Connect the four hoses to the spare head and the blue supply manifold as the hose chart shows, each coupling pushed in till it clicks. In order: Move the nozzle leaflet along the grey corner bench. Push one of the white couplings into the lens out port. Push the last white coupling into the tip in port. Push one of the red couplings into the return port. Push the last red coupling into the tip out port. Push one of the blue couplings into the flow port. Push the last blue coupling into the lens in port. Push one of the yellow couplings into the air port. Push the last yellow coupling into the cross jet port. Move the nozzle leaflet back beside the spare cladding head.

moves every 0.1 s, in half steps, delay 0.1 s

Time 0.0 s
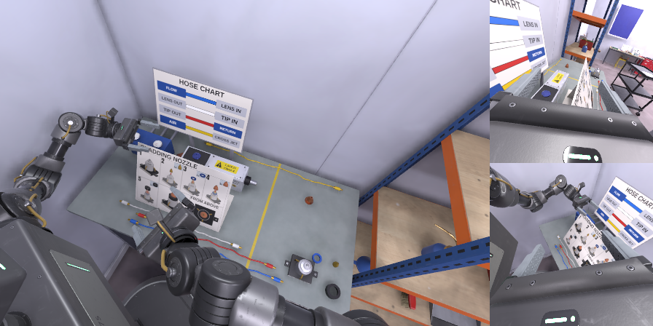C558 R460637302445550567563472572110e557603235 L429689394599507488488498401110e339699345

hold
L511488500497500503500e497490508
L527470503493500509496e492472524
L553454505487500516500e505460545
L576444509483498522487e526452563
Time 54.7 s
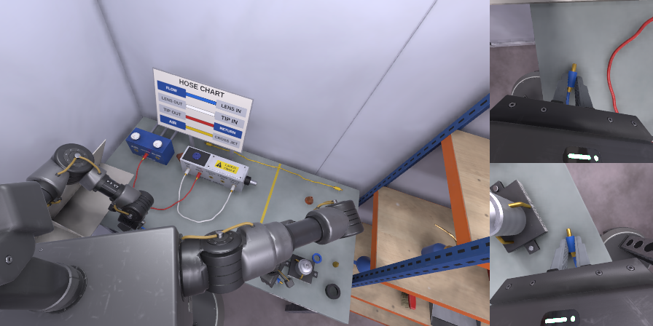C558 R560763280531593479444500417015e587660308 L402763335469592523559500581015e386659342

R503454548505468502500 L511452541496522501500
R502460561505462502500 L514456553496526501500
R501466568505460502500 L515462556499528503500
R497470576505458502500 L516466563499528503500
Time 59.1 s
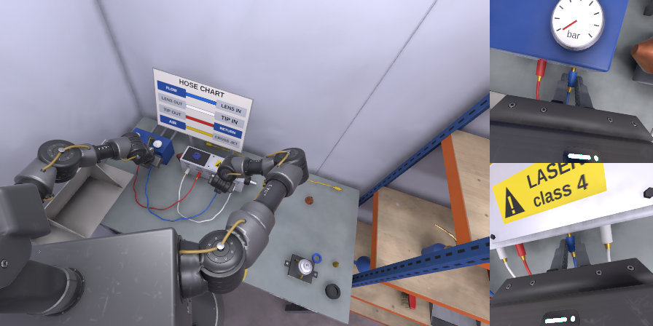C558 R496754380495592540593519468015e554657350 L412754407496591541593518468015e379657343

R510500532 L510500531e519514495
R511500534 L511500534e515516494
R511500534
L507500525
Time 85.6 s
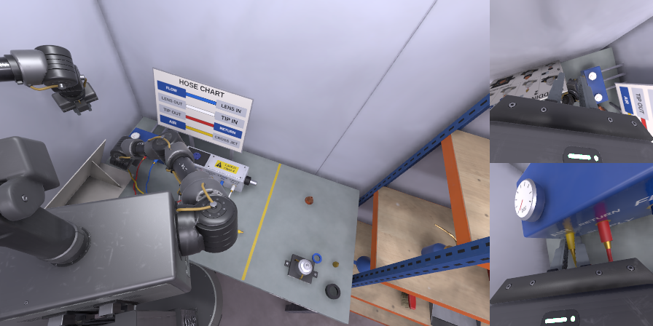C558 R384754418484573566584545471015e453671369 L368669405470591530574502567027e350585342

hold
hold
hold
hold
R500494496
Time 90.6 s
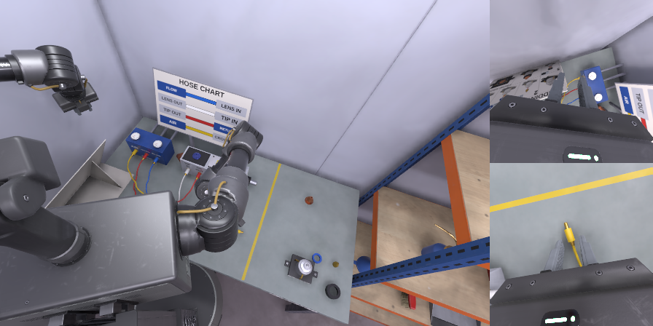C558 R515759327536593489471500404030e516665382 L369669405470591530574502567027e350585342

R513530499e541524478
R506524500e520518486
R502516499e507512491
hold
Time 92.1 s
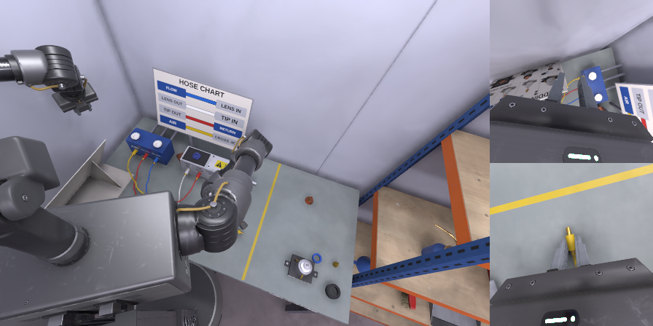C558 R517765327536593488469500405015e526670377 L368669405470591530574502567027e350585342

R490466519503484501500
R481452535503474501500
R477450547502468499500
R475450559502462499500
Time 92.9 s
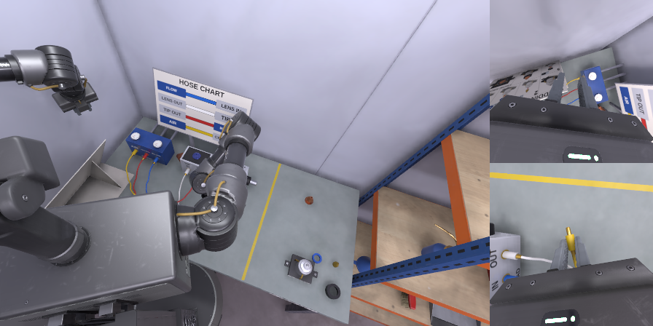C558 R511750342536593504504502400015e512655385 L368669405470591530574502567027e350585342

R472476549504460500500e454464509
R469486546504460500500e450468509
R465492543504460500500e455478506
R465498542504460500500e467490502
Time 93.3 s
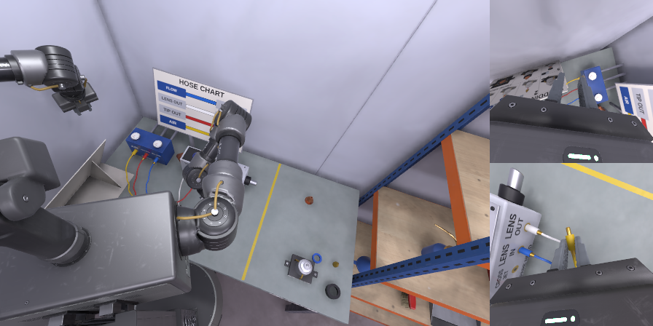C558 R505745352533593516531505405015e503647388 L368669405470591530574502567027e350585342

R463498538505460502500
R463498538508460503500
R459498539508460505500
R458498540508460505500
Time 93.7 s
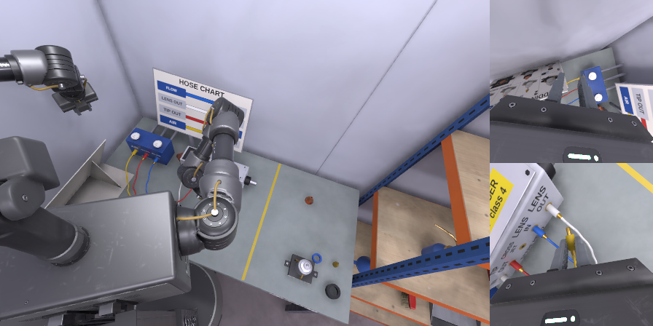C558 R498744360526593527556508418015e497645388 L368669405470591530574502567027e350585342

R456498541507460506500
R453502539507460508500
R452508538505462509500
R453520535505462509500
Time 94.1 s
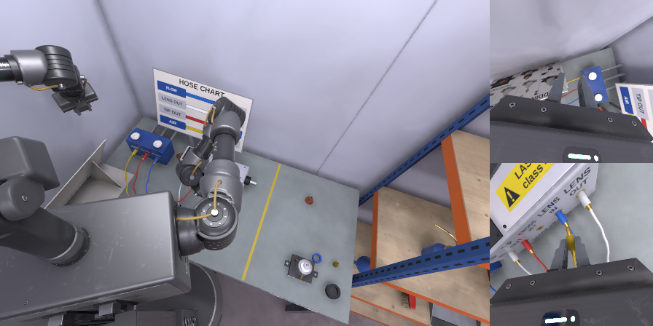C558 R489744368514592537576514437015e500645388 L368669405470591530574502567027e350585342

R459528533505462509500e610540479
R468534527504466509500e632554464
R479534523503470507500e634558453
R487530516502478506500e602546459
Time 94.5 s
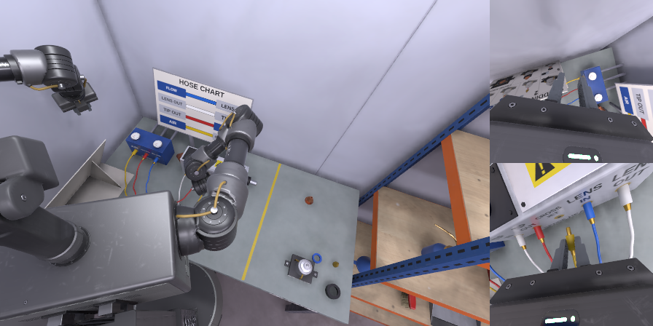C558 R481749375499591542589520458015e518652385 L368669405471591530574502567027e350585342

R493522509501486504500e569532467
R495512504e536516482
R496504501501498502500
hold
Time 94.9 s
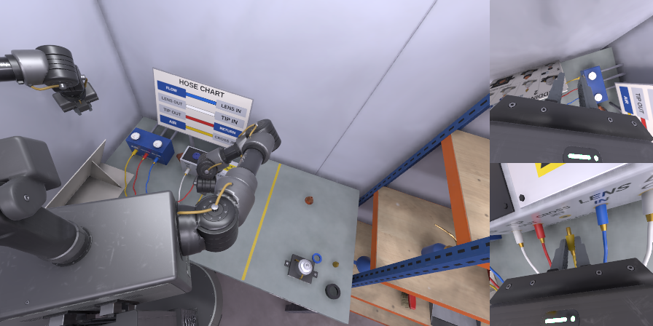C558 R479754378493590542592522468015e532658379 L369669405470591530574502567027e350585342

R499500498
hold
R503500503
R504500511
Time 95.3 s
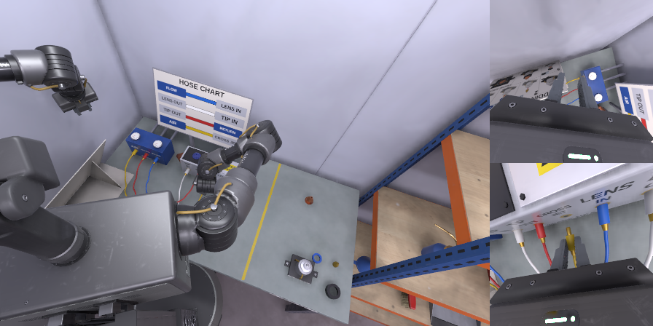C558 R479754378492590542592523469015e533659378 L368669405470591530574502567027e350585342

R506500517
R507498519
R506498515
R505500513
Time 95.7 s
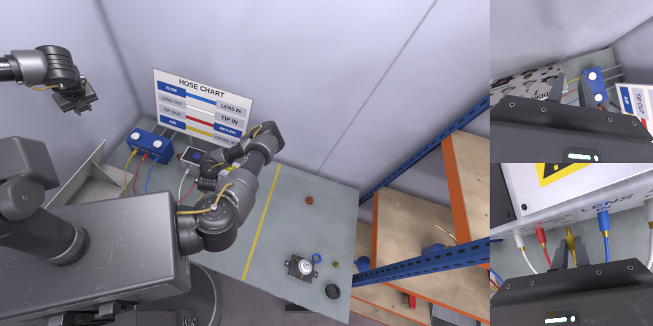C558 R480754380493590542592522468015e536658377 L368669405470591530574502567027e350585342

R504500511
R505500513
R504498516
R507498519
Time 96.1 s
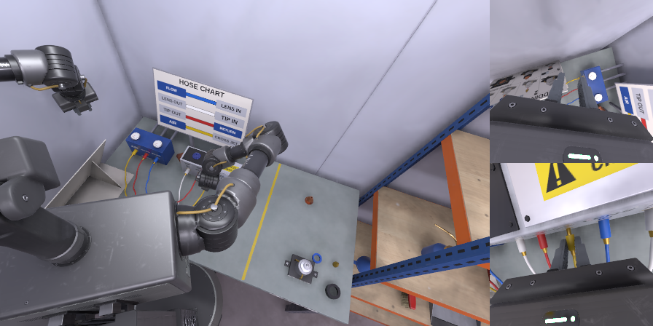C558 R481754383492590542592523469015e538657376 L368669405470591530574502567027e350585342

R509498524
R511500528
R511500530
R513500534
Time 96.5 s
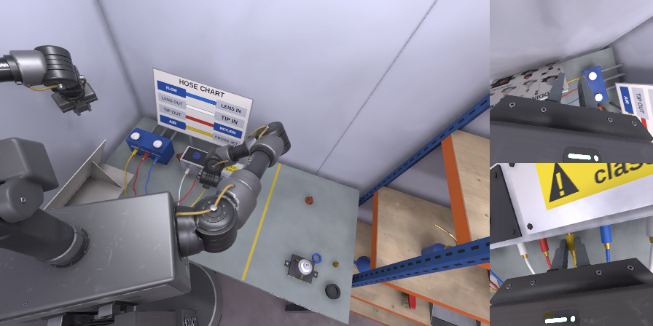C558 R481754384491591540592523469015e540656375 L368669404471591530574502567027e350585342

R511500530
R511500528
R509500522
R505500513
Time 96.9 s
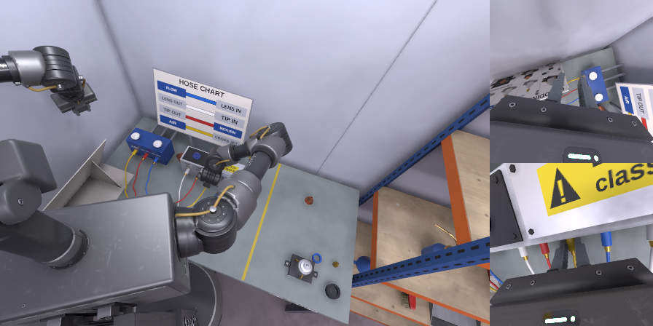C558 R482754385491591540592523469015e542656375 L368668404471591530574502567027e350585342

R501500504
R499500496
R497498493
hold
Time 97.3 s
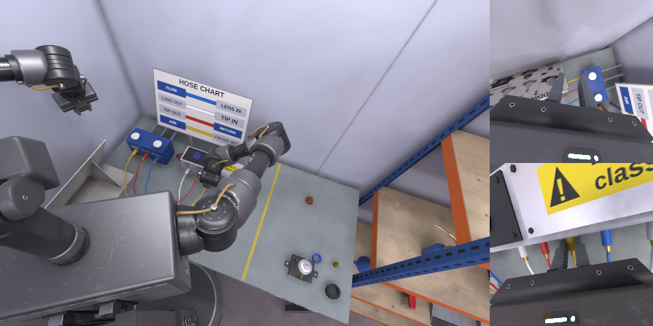C558 R482754386492591542592523468015e540657376 L368669405470591530574502567027e350585342

R497498493
hold
hold
R499498498500500500500
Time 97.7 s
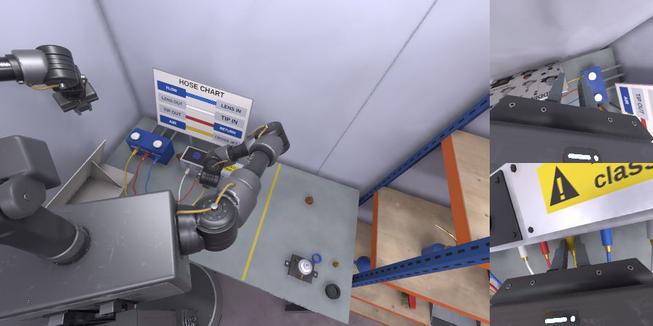C558 R482754386493590543592523468015e539657376 L368669405470591530574502567027e350585342

hold
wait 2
R500500500
hold
hold
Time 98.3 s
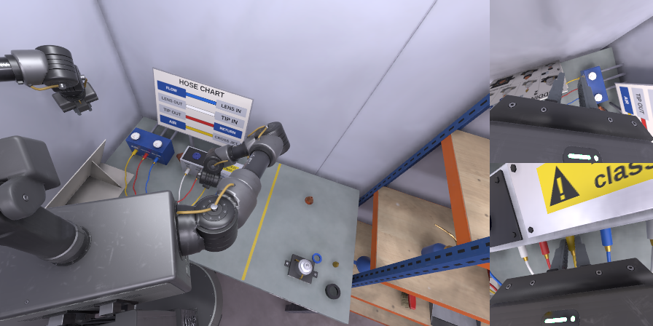C558 R482754386493590543592523468015e539657376 L368669405470591530574502567027e350585342

hold
R500500500500500500515
hold
hold
hold
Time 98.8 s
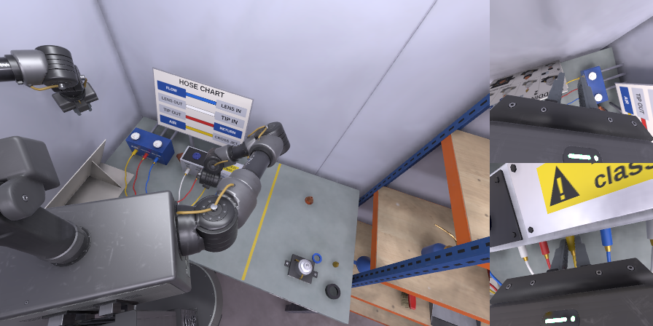C558 R482754386493590543592523468017e539657376 L368669405470591530574502567027e350585342

hold
R501484491
R503458480498500501500
R484436470497498503500
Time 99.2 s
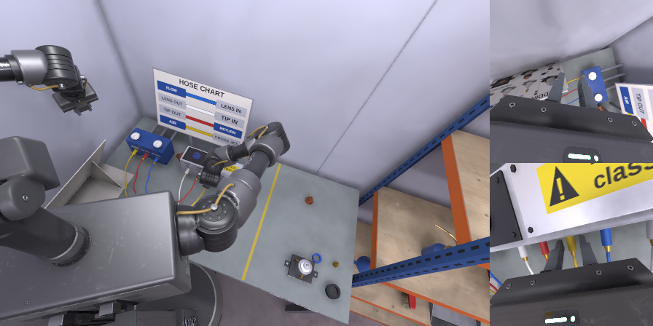C558 R482753385493590543592523468030e539657376 L368669405470591530574502567027e350585342

R453428462496498506500
R422430459495496508500e390446553
R403438460493496509504e364444552
R394448464493496509500e356448543
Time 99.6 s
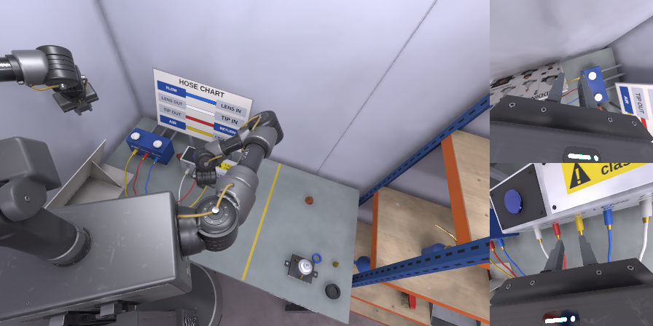C558 R474740378488591540592526469030e529648382 L369669404470591530574502567027e350585342

R392452464493496509509e357450529
R392452464494496511500e367452517
R391452463494496511506e374452506 Le501498502
R394452464493496509500e386446499
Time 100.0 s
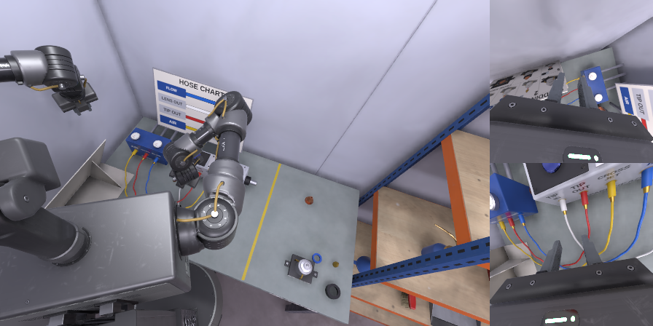C558 R453730371480591535590531471039e502638388 L368669405470591530574502567027e350585341

R390450465493496509506e388428487
R395454466493496509500e403436482
R393450468494496511504e419442478
R393450466494496511500e431456477
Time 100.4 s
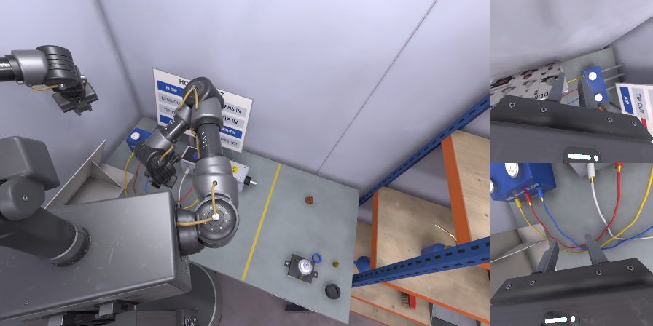C558 R432721364474591531589535471051e479626386 L368669405470591530574502567027e350585342

R393448466494496511500e435462476
R395446466494496511500
R395446467494496511500
R393446468494496511500
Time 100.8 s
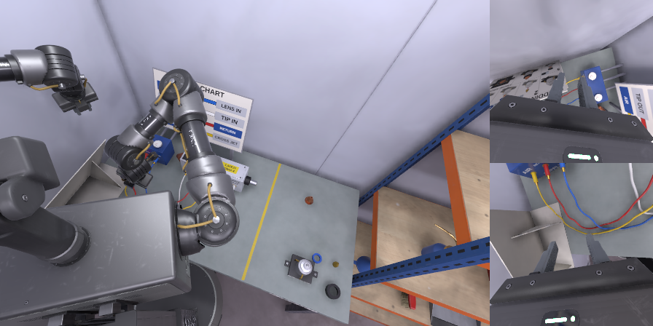C558 R411711357466590526587540472055e466617381 L368669405470591530574502567027e350584342

R394446470493496509500
R394446470494496511500
R392446471494496511500
R399454470495498510500e451482467
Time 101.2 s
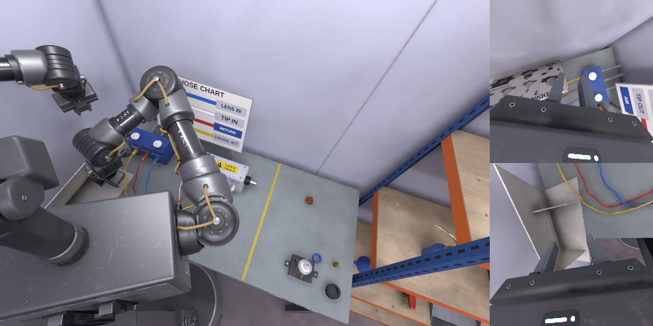C558 R389700351460589521585545472055e456613376 L368669405470591530574502567027e350585342

R403460475495498508500e450486466
R420478481497498508500
R439494491496498506500
R465506498498498505500
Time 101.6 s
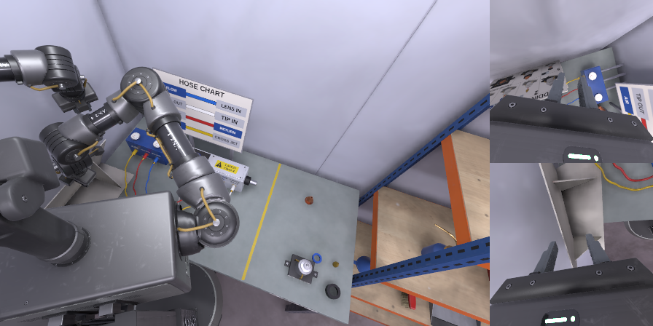C558 R370692346455587517583548472055e446610370 L368669404470591530574502567027e350585342

R485504501
hold
hold
hold
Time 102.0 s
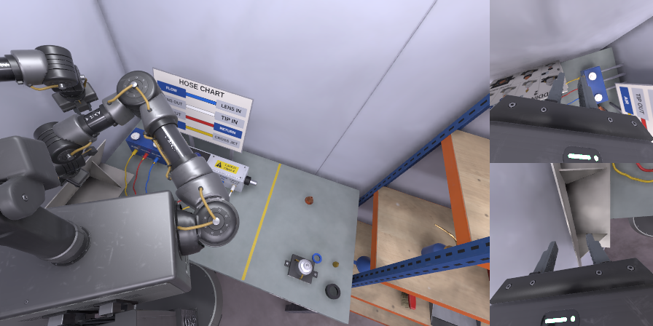C558 R365693346453587516582550472055e444613369 L368669405470591530574502567027e350585342

hold
R498504501500500500497
R491520504
R481536507
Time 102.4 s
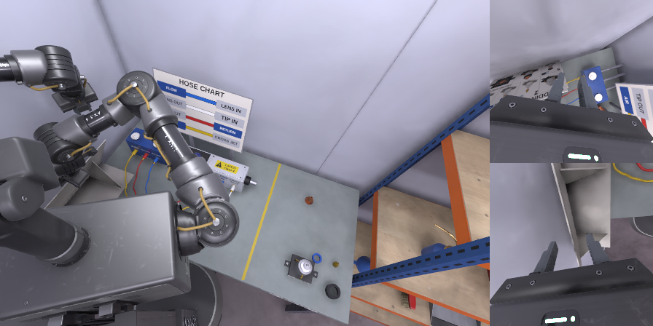C558 R365693346453587516582550472055e444613369 L368669404470591530574502567027e350585342

R473550508500500500493
R469554510500500500486
R469556510
R472550511500500500496
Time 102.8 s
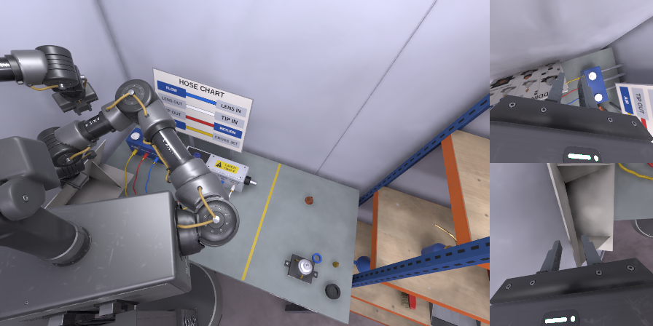C558 R361702347453587516582550472038e441620369 L368669405470591530574502567027e350585342

R479540508
R486526503
R494514502
hold
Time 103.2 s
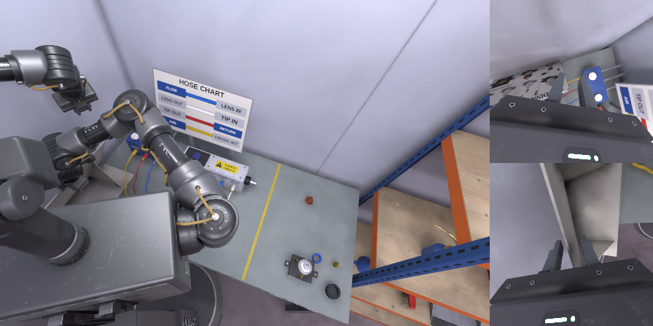C558 R356710349453587516582550472034e438627367 L368669405470591530574502567027e350585342

R500500500
R500500500500500500466
Re497492497
hold
hold
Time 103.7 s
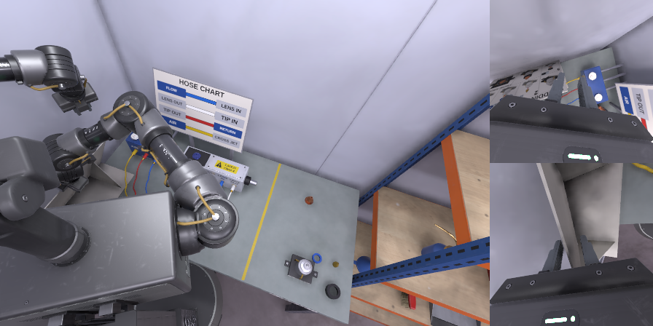C558 R356711349453587516582550472033e438627367 L368669405470591530574502567027e350585342

hold
hold
hold
hold
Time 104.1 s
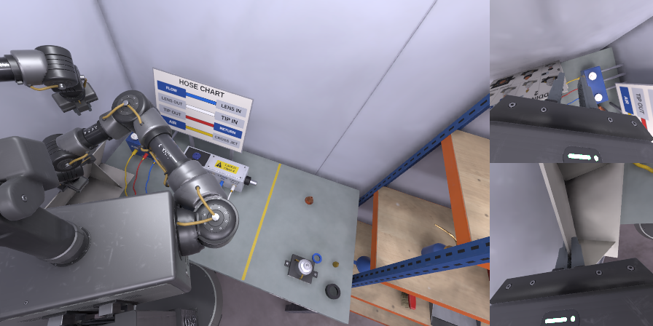C558 R356711349453587516582550472003e437627367 L368669404470591530574502567027e350585342

R509490495500496500500
R517480487500488500500
R526476477500478500500
R535478469501470502500
R544482464501464502500
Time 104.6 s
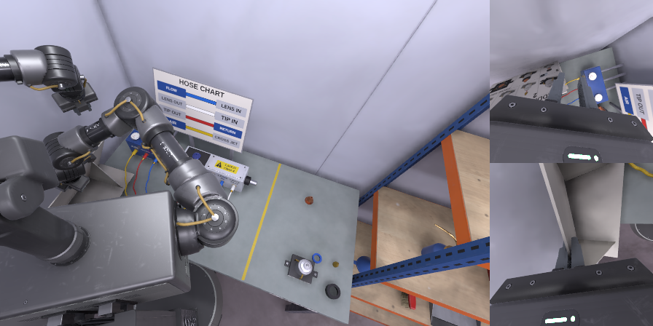C558 R358708347452587512584549478003e440624369 L368669405471591530574502567027e350585342

R549486460501460502500
R550490457500460500500
R547492456500460500500
R547492456500458500500
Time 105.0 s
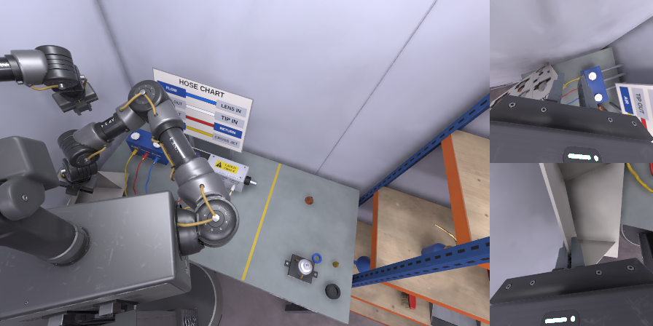C558 R366706340450587501587550499003e448623374 L368669405470591530574502567027e350585342

R546492457500458500500
R546492459500458500500e529496514
R546490457498458501500e526494511
R546488457498458501500e528490513
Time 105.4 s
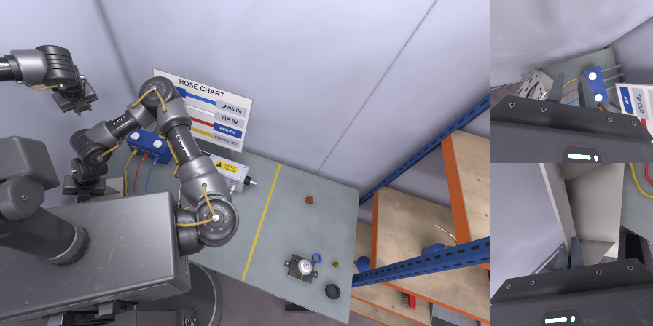C558 R377704331453587485583549527003e454622377 L368669405470591530574502567027e350585342

R548486458499460503500e522490507
R562488461501460502500
R579490465501460502500
R594500477500462500500
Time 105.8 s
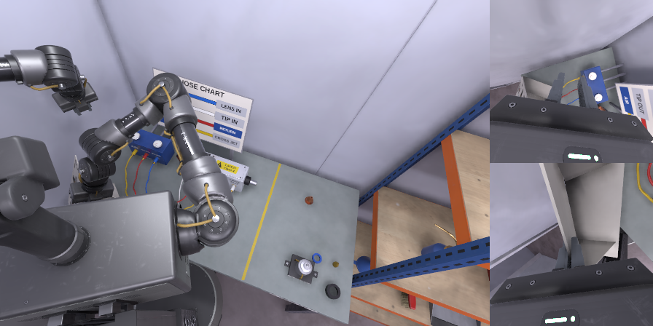C558 R387702322459587472571550549003e460620379 L368669405471591530574502567027e350585342

R601508485500464500500
R608516484497462499500e564510521
R607516478497462499500
R607514472500460500500
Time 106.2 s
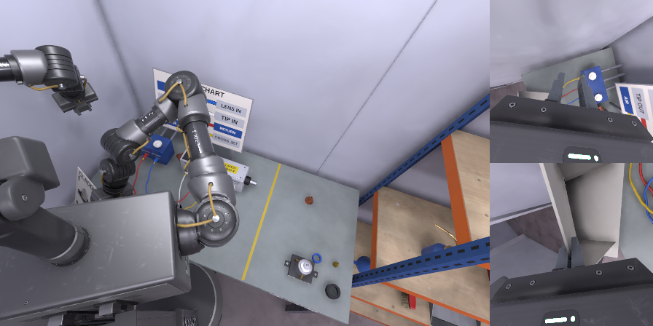C558 R406704318468587462556550567003e471621384 L368669405470591530574502567027e350585342

R607514467500462500500
R605516472499462498500
R597518486497468499500e552516508
R574518519498478501500
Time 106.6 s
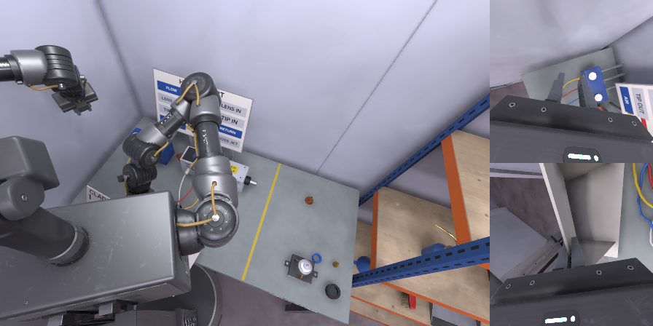C558 R428707313479587455536549579003e481623386 L368669404471591530574502567027e350585342

R545518551
R528510573
R526504578
R526498578502502499500
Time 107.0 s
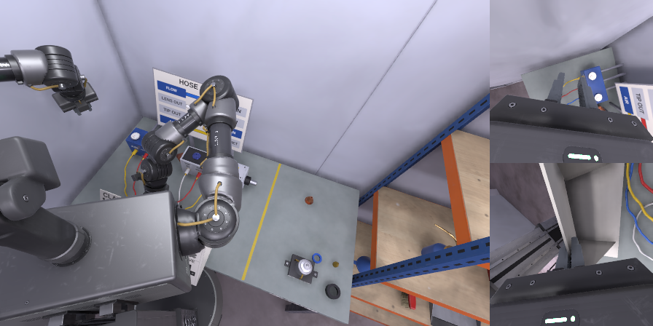C558 R439710320484586452527550582003e496625388 L368669405470591530574502567027e350585342

R526498578e559476492
R526498580506504498500
R527500582
R527500582
